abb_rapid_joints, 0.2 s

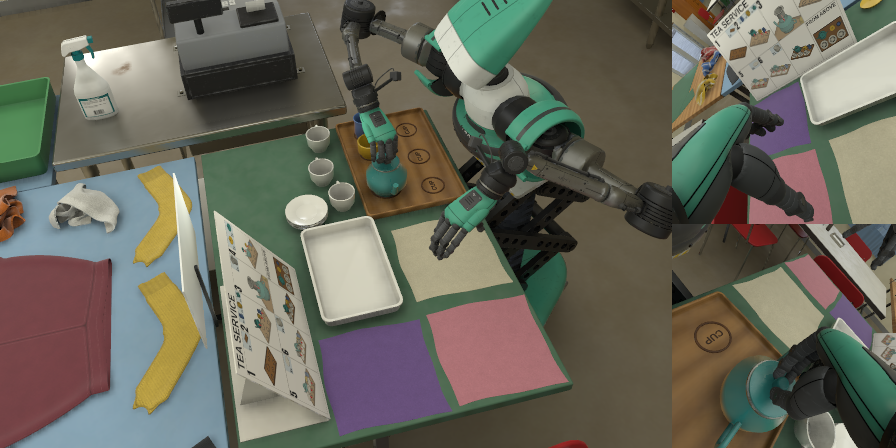R joints 122 64 -95 133 120 -59 -27, 356 -72 123, -2 1 -100, -4 100 1, 9, tips 15 33 124, 21 57 125, 4 58 125, -12 52 122, -28 54 109. L joints 98 103 -49 136 94 -82 35, 400 332 213, 0 1 -100, -100 0 0, 96, tips 15 12 123, 21 -106 124, 4 -106 125, -13 -107 122, -28 -104 102. Torso joints 145. Base. Camera 968 1095 1282, -24 -64 -73, -90 43 -7
T_ROB_R: MoveAbsJ [122.0,64.1,-94.5,132.6,120.0,-59.4,-27.5], vmax, fine, tool0;
T_ROB_R: g_MoveTo 9.4;
T_ROB_R: Set_thumb [14.8,32.7,124.0];
T_ROB_R: Set_index [20.7,56.6,125.4];
T_ROB_R: Set_middle [3.5,57.7,125.2];
T_ROB_R: Set_ring [-12.3,52.4,121.8];
T_ROB_R: Set_little [-27.6,53.6,109.5];
T_ROB_L: MoveAbsJ [97.6,103.1,-49.2,135.6,94.1,-81.5,35.4], vmax, fine, tool0;
T_ROB_L: g_MoveTo 96.0;
T_ROB_L: Set_thumb [15.1,12.0,123.1];
T_ROB_L: Set_index [21.1,-105.7,124.2];
T_ROB_L: Set_middle [4.0,-106.3,125.3];
T_ROB_L: Set_ring [-12.5,-106.9,121.6];
T_ROB_L: Set_little [-28.1,-104.4,102.2];
Set_torso [144.9];
Set_base [0.0,0.0,0.0];

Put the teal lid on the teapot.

T_ROB_R: g_MoveTo 0.0;
T_ROB_R: Set_thumb [15.1,40.9,122.0];
T_ROB_R: Set_index [20.5,51.3,123.8];
T_ROB_R: Set_middle [4.0,53.7,123.9];
T_ROB_R: Set_ring [-12.4,52.7,121.8];
T_ROB_R: Set_little [-27.5,54.5,109.4];
